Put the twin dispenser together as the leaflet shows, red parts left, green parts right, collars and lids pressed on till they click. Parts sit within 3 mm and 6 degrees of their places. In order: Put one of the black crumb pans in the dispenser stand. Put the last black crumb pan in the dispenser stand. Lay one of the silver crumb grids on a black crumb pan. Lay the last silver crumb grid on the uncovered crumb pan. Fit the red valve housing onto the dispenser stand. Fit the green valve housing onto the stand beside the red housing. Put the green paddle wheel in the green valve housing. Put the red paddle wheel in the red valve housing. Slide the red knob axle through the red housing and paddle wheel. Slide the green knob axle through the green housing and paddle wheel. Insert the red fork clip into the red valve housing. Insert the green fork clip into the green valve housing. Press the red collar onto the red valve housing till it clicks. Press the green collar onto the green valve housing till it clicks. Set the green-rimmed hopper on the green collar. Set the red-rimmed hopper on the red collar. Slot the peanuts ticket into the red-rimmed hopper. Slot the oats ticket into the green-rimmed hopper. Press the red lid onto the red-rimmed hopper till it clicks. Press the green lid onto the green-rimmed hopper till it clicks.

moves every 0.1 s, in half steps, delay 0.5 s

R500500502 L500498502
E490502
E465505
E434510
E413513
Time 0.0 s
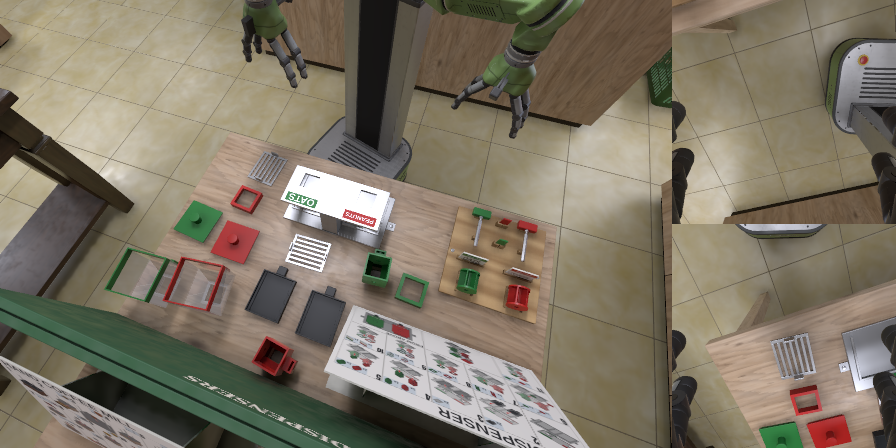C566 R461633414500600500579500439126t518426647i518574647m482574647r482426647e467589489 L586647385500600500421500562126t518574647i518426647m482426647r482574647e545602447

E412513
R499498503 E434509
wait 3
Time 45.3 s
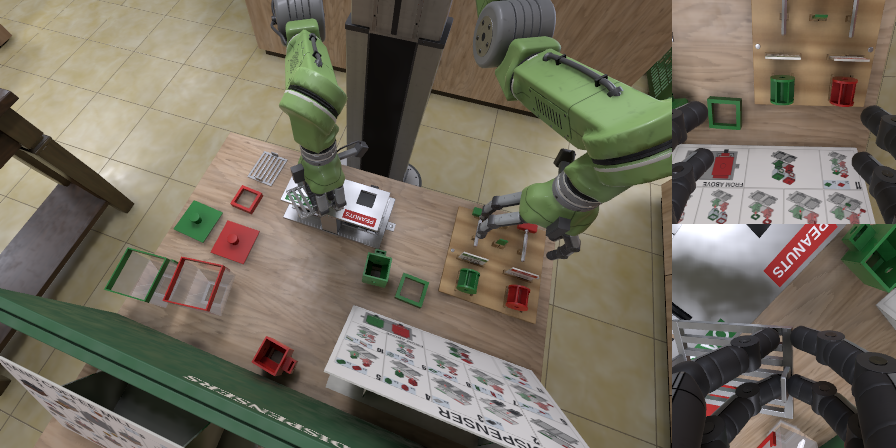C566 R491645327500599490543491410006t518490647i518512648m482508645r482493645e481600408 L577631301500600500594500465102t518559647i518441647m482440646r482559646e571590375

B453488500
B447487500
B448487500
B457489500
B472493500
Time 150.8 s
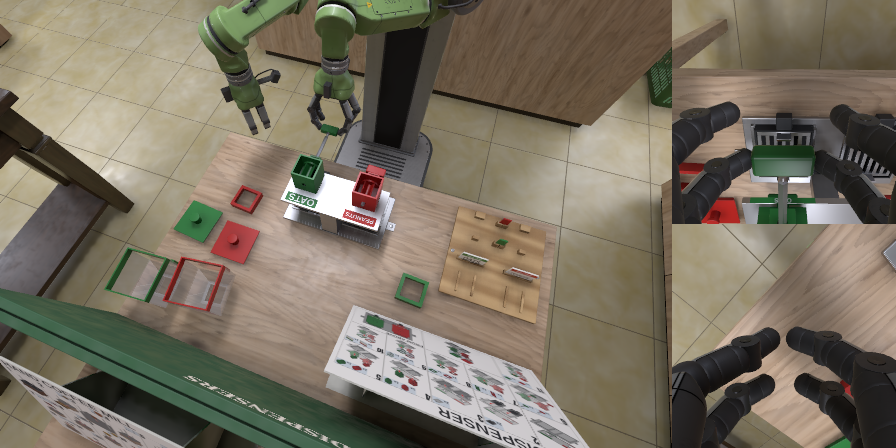C566 R443666399501600499542499409003t518490647i518510647m482515647r482485647e484605465 L494662394493598482593500463060t518538647i518462647m482472647r482528647e567606440

L494500477
L490498470
L489498466
L488498464
L489498466
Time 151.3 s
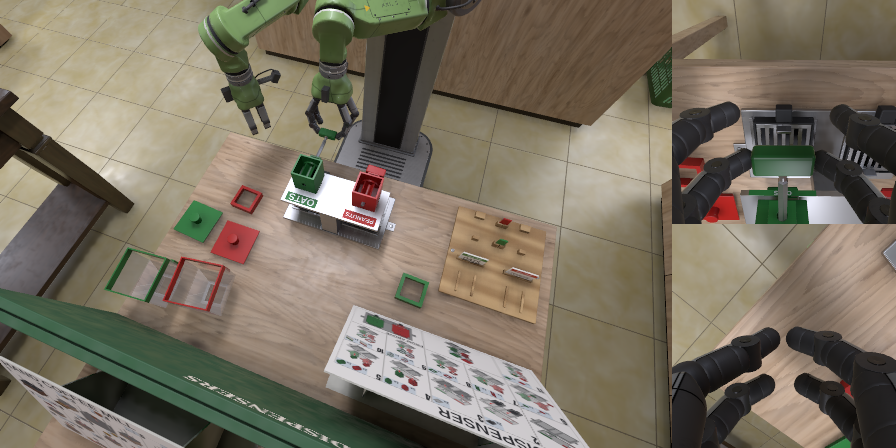C566 R443666399501600499542499409003t518490647i518510647m482515647r482485647e484605465 L493662390493598482593500463060t518538647i518462647m482472647r482528647e566605438

L491496473
L492496479
L495498483
L495498483
L496498486
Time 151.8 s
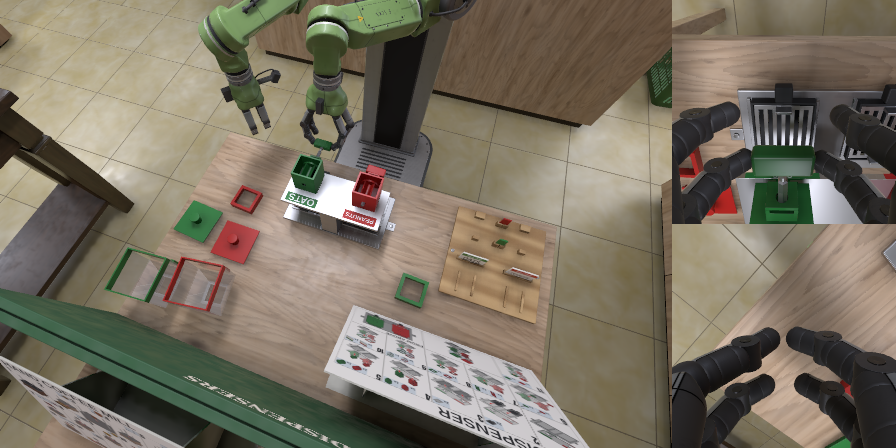C566 R443666399501600499542499409003t518490647i518510647m482515647r482485647e484605465 L489662381493598482593500463060t518538647i518462647m482472647r482528647e560604433

L499498490
L500498494
hold
hold
hold
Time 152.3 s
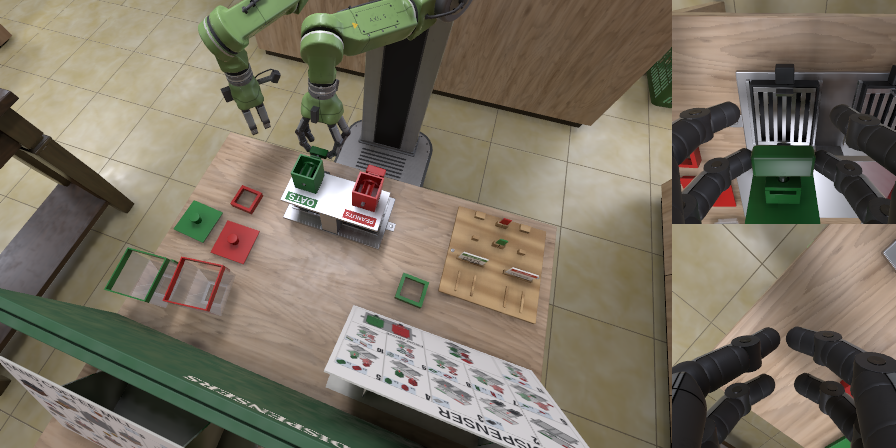C566 R443666399501600499542499409003t518490647i518510647m482515647r482485647e484605465 L487662375493598482593500463060t518538647i518462647m482472647r482528647e556602429

hold
Lm500491500r500509500
Lm500485500r500515500
Lm500485500r500515500
hold
Lm500500499r500500499
Lm500504500r500496500
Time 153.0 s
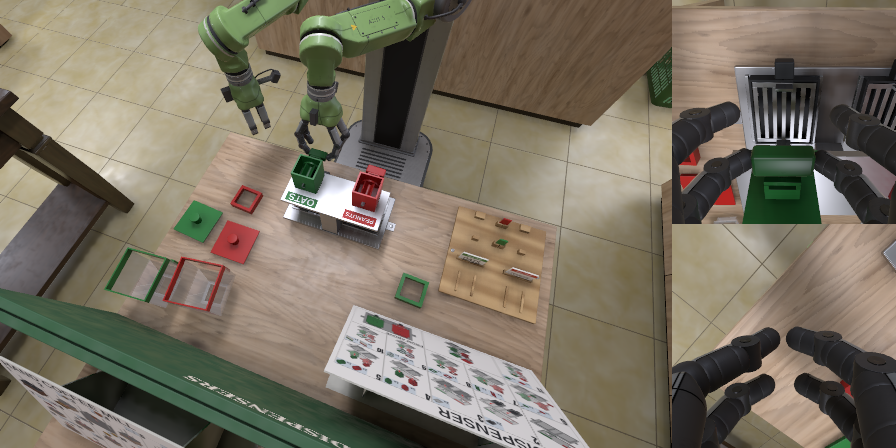C566 R443666399501600499542499409003t518490647i518510647m482515647r482485647e484605465 L487662374493598482593500463060t518538647i518462647m482472647r482528647e556602429

Lm500505500r500495500
Lr500497500
hold
hold
L509486518
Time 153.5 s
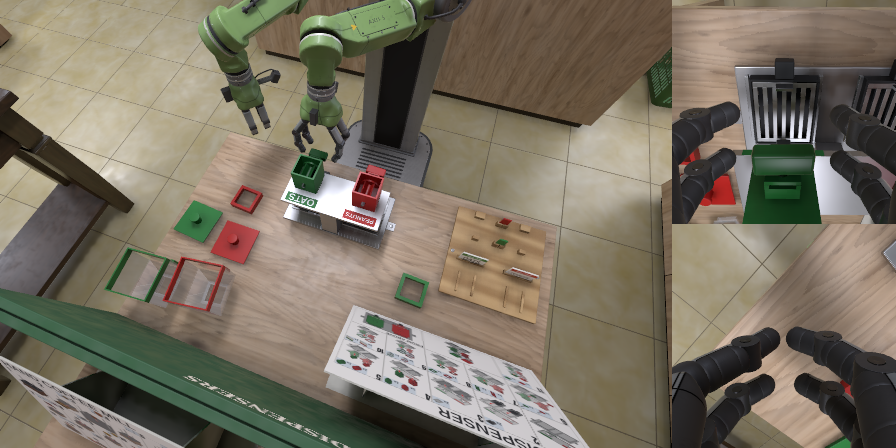C566 R443666399501600499542499409003t518490647i518510647m482515647r482485647e484605465 L487662374493598482593500463060t518538647i518462647m482457647r482543647e556602429

L519476532
L542474526502498499500
L565478510506496498500
L590482488508496498500
L605486476508496498500
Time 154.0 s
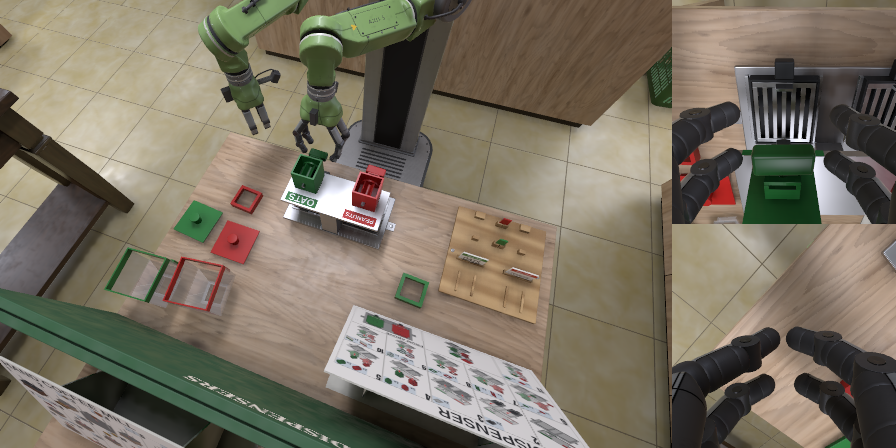C566 R443666399501600499542499409003t518490647i518510647m482515647r482485647e484605465 L487662375493598482593500463060t518538647i518462647m482462647r482538647e556602429

L612490470508496498500
L612490468508498498500
L613492466508498498500
L612492464507496496500
L610494462505496495500
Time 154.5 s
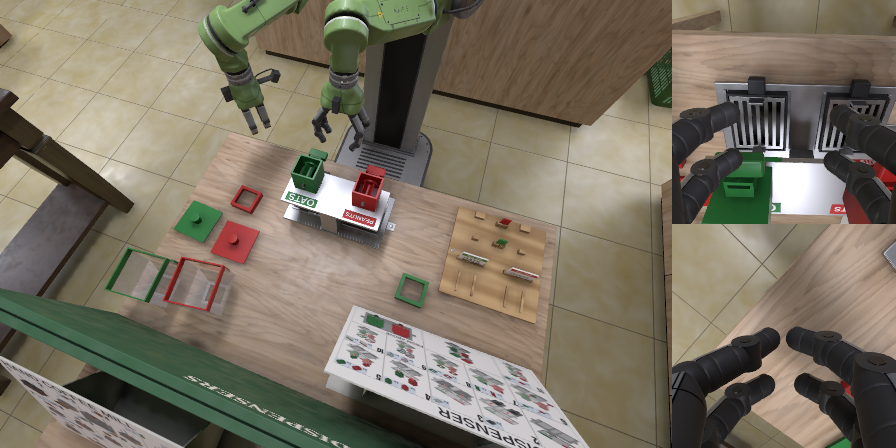C566 R443666399501600499542499409003t518490647i518510647m482515647r482485647e484605465 L502656377493599485594501465060t518538647i518462647m482462647r482538647e565604433

L610494461505496495500
L609496459503498495500
L608498455502498493500
L603506452500498492500
L600512449497500490500
